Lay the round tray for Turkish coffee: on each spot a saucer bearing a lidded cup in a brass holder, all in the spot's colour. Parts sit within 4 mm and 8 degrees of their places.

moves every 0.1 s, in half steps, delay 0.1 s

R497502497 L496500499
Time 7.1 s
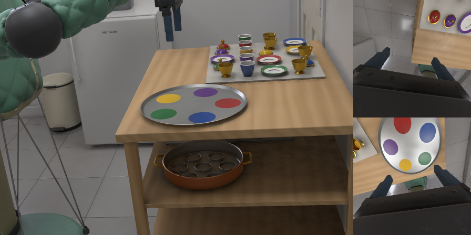C524 R490594612500600500480500402110e412557511 L511595778501600501481501402110e401559845

B502500500
B507500500
B513500500
B519500500
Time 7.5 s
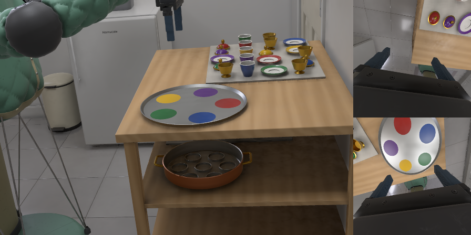C524 R491594612500600499480499402110e414557510 L512595778501600500481500402110e403559844

R505506491 B524500500
B527500500
L504500495 B526499499
B525500499
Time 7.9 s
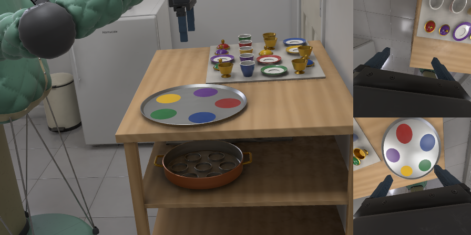C524 R501594608500600500480500402110e424558508 L522594774501600501481501402110e414558841

B522501500
B517500500
B510500500
hold
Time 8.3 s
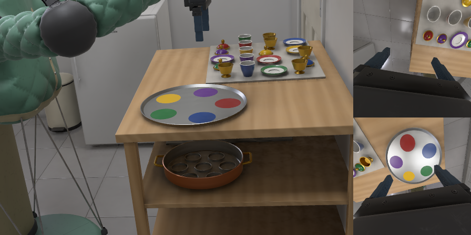C524 R511595608500600499480499402110e434558508 L532596774500600500481500402110e423559839

hold
hold
hold
hold
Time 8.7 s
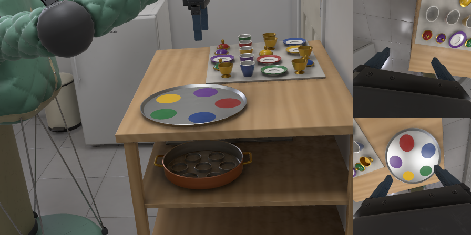C524 R510594607500600500480500402110e434558507 L531595773500600500481501402110e424558839

hold
hold
hold
hold
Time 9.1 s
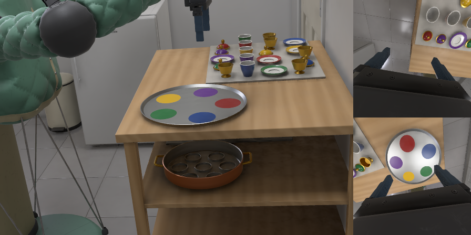C524 R511595607500600500480500402110e435558508 L532595773500600500481500402110e425558839

hold
R484498485 L498504483500496500500
R469498468 L498512468500492500500
R453496447 L496516451500486500500
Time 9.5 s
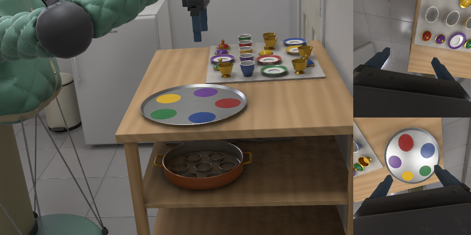C524 R508595605500600499480499402110e433558506 L532597771500600500483500402110e425558838

R439496433 L498520439500484500500
R429494422 L497526431500482500500e543482473
R425496421e427510441 L498530426500478500500e544478471
R426496423e424510444 L497532423500478500500e546480468
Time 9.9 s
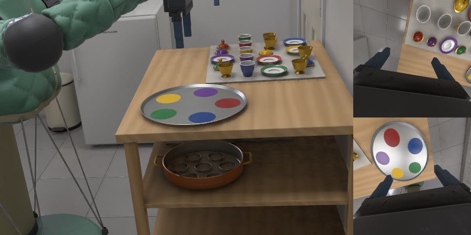C524 R495594591501600500480500402110e420561494 L531602757500600501496501400110e430556835

R426496420e420514446 L497536423498478499500e552486464
R426496420e416518448 L499538422498478499500e553486463
R426494423e415518452 L497538423500480500500e551482462
R425494421e411518454 L497540423500480500500e554486459
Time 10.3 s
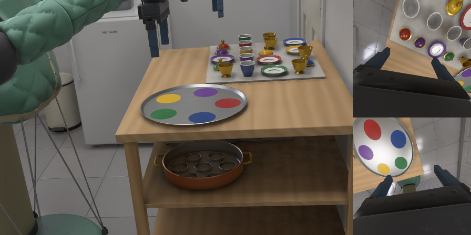C524 R476594572501600500480500402110e394564479 L531612738500600501515501401110e441551827

R426496420e409520460 L498540426498480499500e555490457
R426496420e405522462 L498546426498480499500e555492454
R427496421e404522469 L497546431500480500500e555496454
R425494421e402522472 L497550436500482500500e555502454
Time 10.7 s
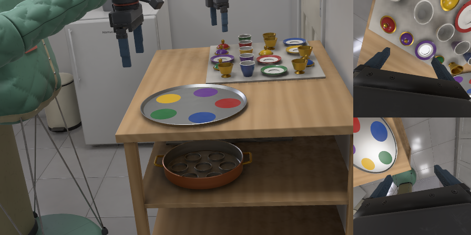C524 R462593557501600500480500402110e377567472 L531621724500600501528501404110e448550821

R425496421e398524477 L499554440498484499500e551502456
R429496425e400522481 L499554450498486499500
R434496432 L497552462500488500500
R447494447 L499546476
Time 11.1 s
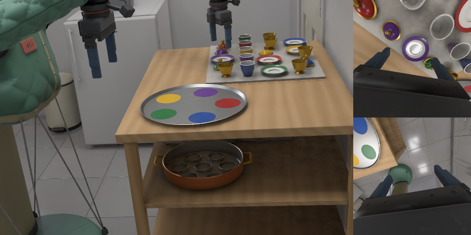C524 R446593540501600500480500402110e352572467 L530633712500600501540501408110e457550813

R465496464 L499534489497498500500
R483496483 L498518499497498500500
hold
hold
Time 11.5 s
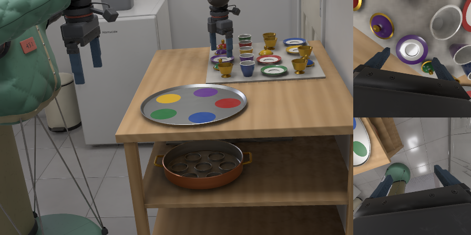C524 R440593533500600500480500402110e339575466 L530640709499600500542500409110e460553810

hold
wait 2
R497496503 L497496503
R496494505
L497496503
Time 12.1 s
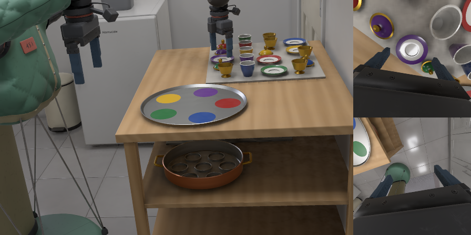C524 R440593533500600500480500402110e339575466 L530640709499600500542500409110e460553810

hold
hold
L500514503
L503530505e516508487
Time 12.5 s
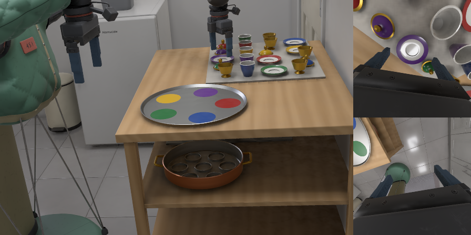C524 R439593533500600500480500402110e339575466 L530640710500600500542500409110e460553810

L502532504
L499522502
L497514503
hold
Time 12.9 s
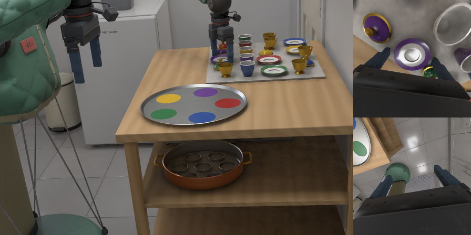C524 R440593533500600500480500402110e339575466 L531647710499600500542500409110e461554810

hold
hold
L499498502500500500460
L499498502500500500460
L499498502500500500460
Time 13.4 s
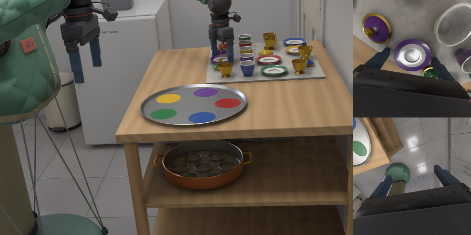C524 R439593533500600500480500402110e339575466 L531647710499600500542500409106e462555810

L497498503500500500460
L497498503500500500490
L499498502501500498490
L497486500500500500490
L498468499
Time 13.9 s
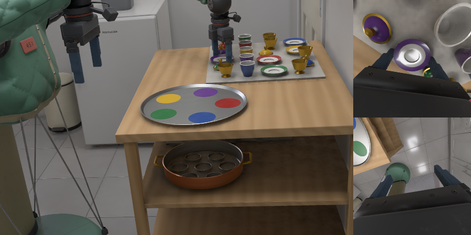C524 R439593533500600500480500402110e339575466 L531647710500600500542500409090e462555810

L496444486500498500500
L491426467500494500500e510466478
L482428442500490500500e523458459
L477450417500488500500e537466445
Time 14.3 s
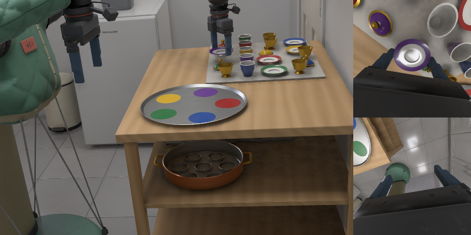C524 R439592533500600500480500402110e339575466 L530636706500600500544500410090e461550808

L475474400500486500500e549474429
L473492393500484500500e554476420
L471500392498482499500e554482417
L472504398498482499500e552488416
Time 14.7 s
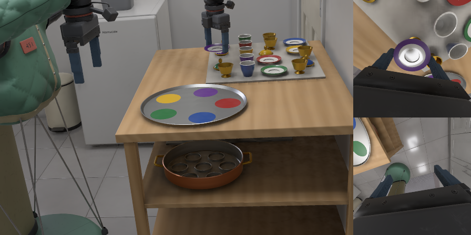C524 R439593533500600500480500402110e339575466 L524630685500600501553501415090e469543795

L472504398500484500500e550490412
L473502396500484500500e548490408
L471504395497484500500e545492405
L471508395497482500500e543494401
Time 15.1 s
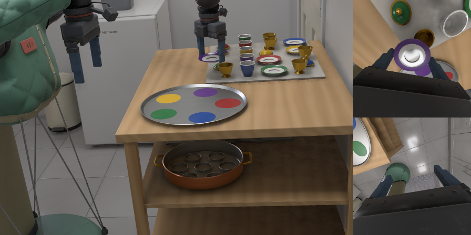C524 R439593533500600500480500402110e340575466 L518631662500600501564501423090e479539776

L474518402498484499500e540502402
L474530408500486500500e539512403
L481536431500488500500e533522421
L489538463e523524449
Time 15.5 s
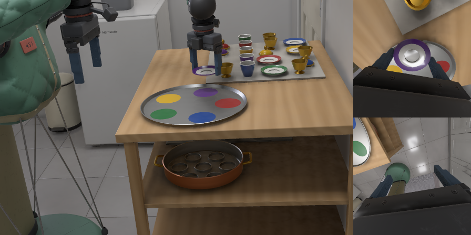C524 R439593533500600500480500402110e340575466 L512636640499600501573501432090e486538756

L494530488498498499500e514520473
L496512499
hold
hold
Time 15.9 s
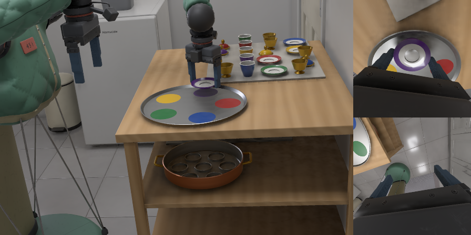C524 R440593533500600500480500402110e340575466 L510642634500600500575500434090e489540750

L499498502
hold
hold
L500498503
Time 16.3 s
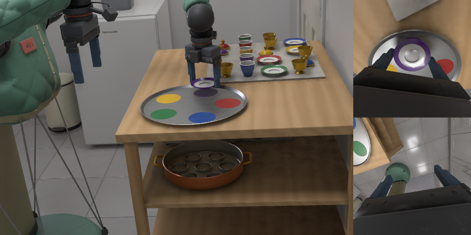C524 R439593533500600500480500402110e340575466 L510643634500600500575500434090e489540750

hold
hold
hold
L497512503
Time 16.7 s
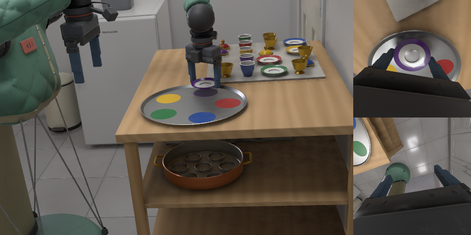C524 R439593533500600500480500402110e340575466 L510643634500600500575500434090e489540750

L497524503
L500526503
L500516503
L497506503
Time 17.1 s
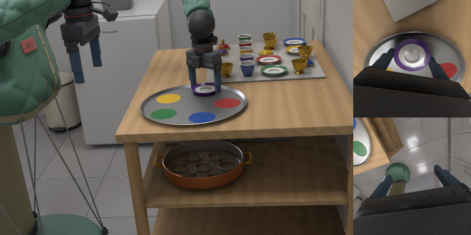C524 R439593533500600500480500402110e340575466 L511648634500600501575501434090e490543749

hold
hold
hold
L499502502500500500520
hold
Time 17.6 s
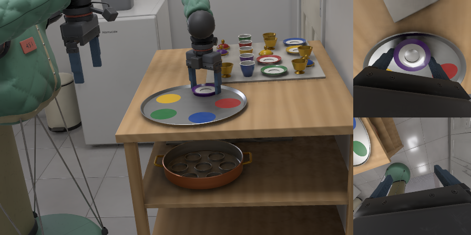C524 R439593533500600500480500402110e340575466 L511648635500600500575500434090e490543749

hold
hold
L497492503
L499476504
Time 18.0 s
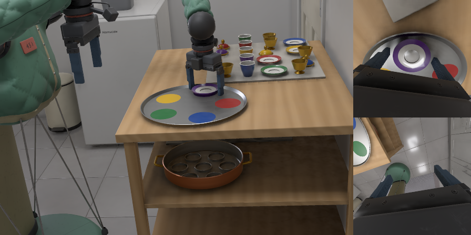C524 R440593533500600500480500402110e340575466 L511649634500600501575501434110e490544749

L505456507500502500500e496488502
L526440516500508500500e492484509
L550432527500516500500e492492519
L571446539499522502500e495506522
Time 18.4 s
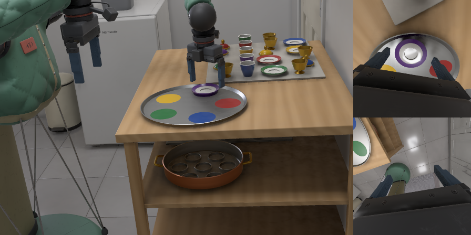C524 R439593533500600500480500402110e340575466 L513640636500600501573500432110e488540752

L588466547500526500500e501518518
L592484551500528500500e506526512
L597492552500528500500e507530511
L598496553498530499500e510534503
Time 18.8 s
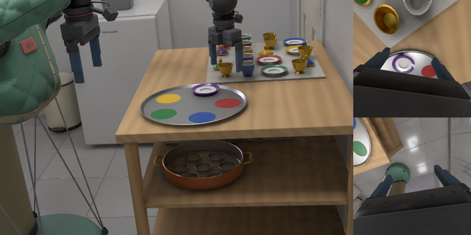C524 R439593533500600500480500402110e340575466 L531632645499600500559501419110e487542758

L597496552500530497500e511534499
L597496552500530497500e513532490
L594502552501528498500
L586516549501526498500
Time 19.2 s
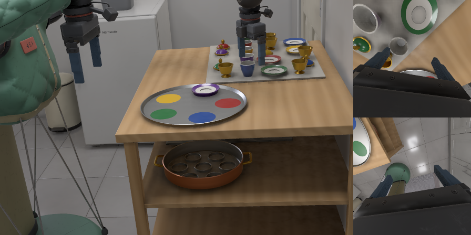C524 R439593533500600500480500402110e339575466 L554632655499600500539500408110e488547760

L576528543500524500500
L549538529500514500500
R497496503 L526536516500508497500e515532478
L506520505e509516482
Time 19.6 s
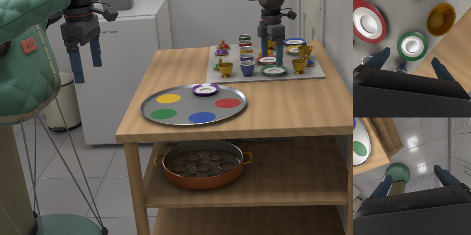C524 R440593533500600500480500402110e339575466 L570638664499600500524501403110e491556759

Le508510483
hold
hold
L500514503
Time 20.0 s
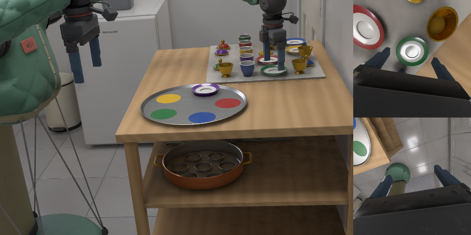C524 R439592533500600500480500402110e339575466 L571641664500600500522500402110e491556759

L499526502
L499526502
L499516502
L497508503
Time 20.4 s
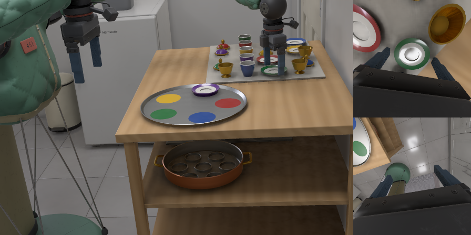C524 R440593533500600500480500402110e339575466 L572646664500600500522500402110e492559758

hold
hold
L499496502
hold
hold
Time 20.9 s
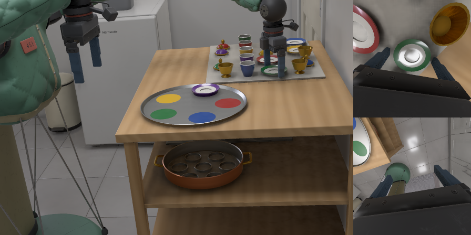C524 R439593533500600500480500402110e339575466 L572647664500600500522500402110e492560758

hold
L497496500
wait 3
L497496503500500500460
L497496503500500500460
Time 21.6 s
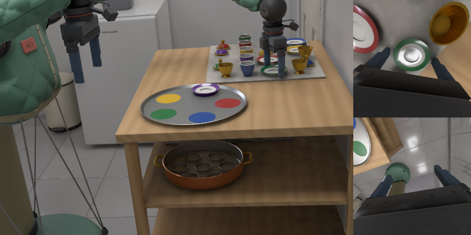C524 R439593533500600500480500402110e339575466 L571647664500600500522500402110e492560758

L499498502500500500460
L499498502500500500460
L499498502500500500490
L497498503500500500490
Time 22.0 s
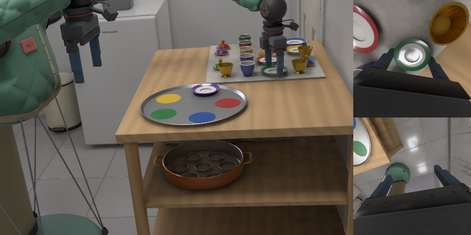C524 R439593533500600500480500402110e339575466 L571647664500600500522500402089e492560758

L497488503500500500490
L496470502e503494487
L491446495e500482487
L483424489e497470488
L466424478e496470489
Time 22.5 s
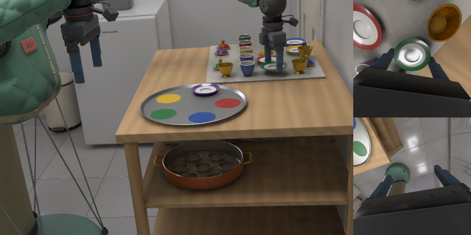C524 R440593533500600500480500402110e339575466 L571641663500600500522501402088e491556758

L446434465e496468486
L431458452e499476482
L423478443e502484478
L418498442e506494474
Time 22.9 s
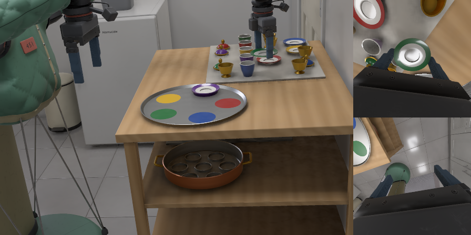C524 R439592533500600500480500402110e339575466 L560628656500600501522501402088e489547758

L417508441e507498472
L417510444e509500469
L415510442e510500465
L418510442e511500460
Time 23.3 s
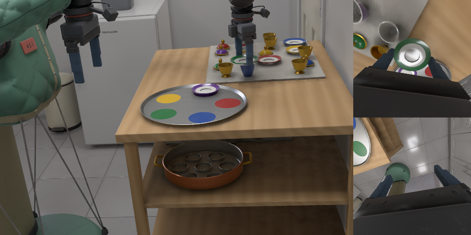C524 R439593533500600500480500402110e340575466 L542629643500600501522501402088e489544755

L417510441e512500456
L417510444e511498455
L417510444e512500450
L417510441e511502448
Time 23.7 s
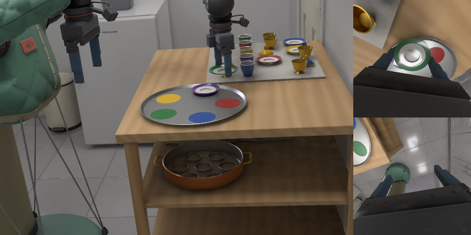C524 R439593533500600500480500402110e340575466 L523632630500600501522501402088e490542747

L418510442e511500442
L417510444e510502439
L417508441e510502436
L420510443e509504435
